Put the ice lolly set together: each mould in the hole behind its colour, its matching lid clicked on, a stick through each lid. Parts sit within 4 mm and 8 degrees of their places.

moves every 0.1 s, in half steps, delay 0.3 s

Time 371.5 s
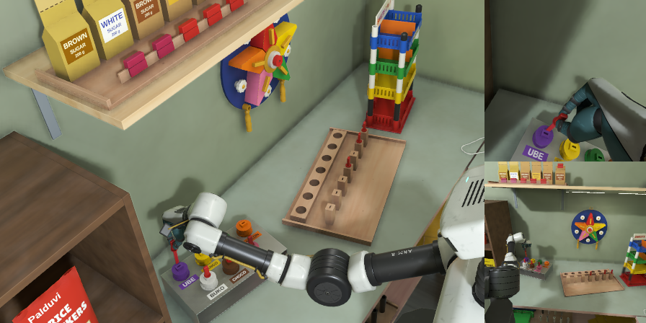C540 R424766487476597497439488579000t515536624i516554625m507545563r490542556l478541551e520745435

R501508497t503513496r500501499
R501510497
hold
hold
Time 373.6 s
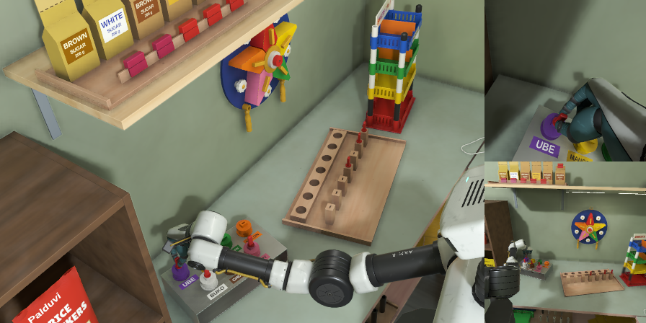C540 R424783487479597494441492580001t515534624i516556626m507545563r490543556l478541551e522748436

R569468549503492497500m500499507r500499504l501498504
R588486564502490495500m499500504l501499504
R591490567503490497500m499501504r500500502l501500504
R591494567503490497500m500500502r500500502
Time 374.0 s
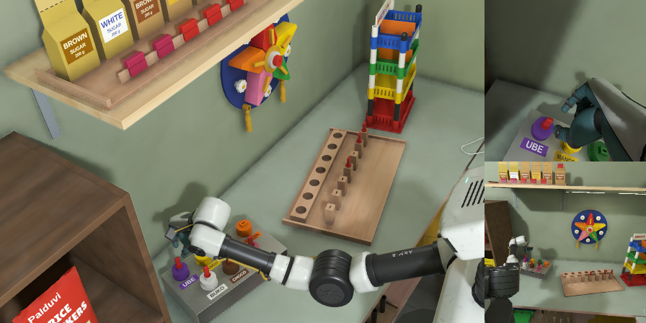C540 R429774490479598494440492579014t515526624i515566625m507544567r490540560l478540555e522748437

R590496565503490497500m500500502r500500502l500500502
R590496565502490495500m500500502r500500502
R588496564502490495500m500500502r500500502
R588496564503490497500r500500502
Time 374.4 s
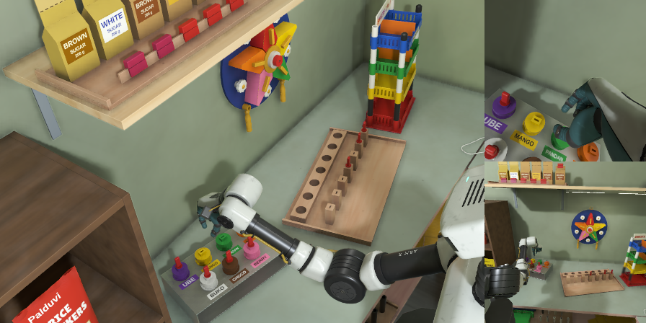C540 R449773505482598495434492575013t515527624i515566626m506544572r490540563l479539559e531759445

R588498565503492497500
R590498565503492497500
R590498565503490497500
R588500565503490497500
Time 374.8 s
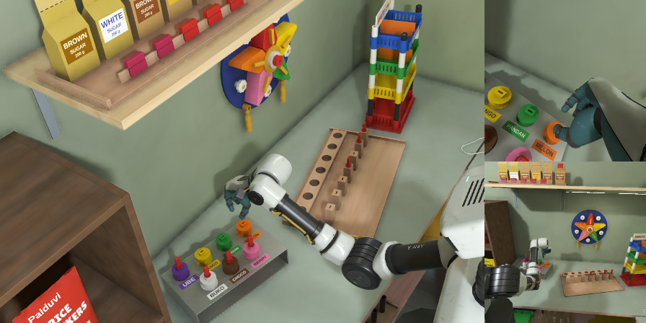C540 R467773519485599496428492569013t515527624i515566626m506544574r490540565l478539560e544765458

R588500565501490497500
R588500564501492497500
R590500565503492497500
R589500563503490497500
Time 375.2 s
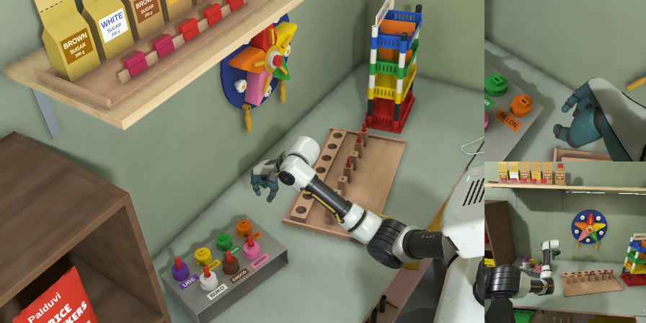C540 R486773534487599497424492564013t515527624i515566626m506544574r490540566l478539560e562767473

R589500563503490497500
R590502565503490497500
R588504564503490497500
R588504565503492497500
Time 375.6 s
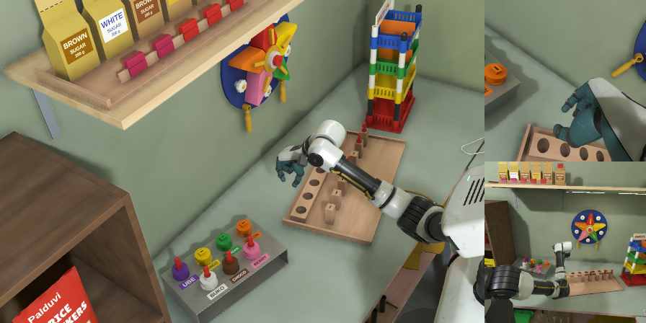C540 R506775548490599498419493558013t515527624i515566626m506544574r490540566l478539560e583761486

R588504565503492497500
R590506565503490497500
R587508562503490497500
R584508560503492497500
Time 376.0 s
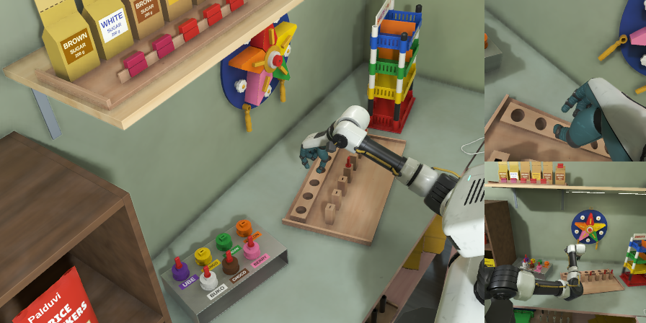C540 R525776563493600499415494553013t515527624i515566626m506544574r490540566l478539560e600751494

R579510558503492497500
R570518551503492497500
R554522537501494497500
R532514518501496497500
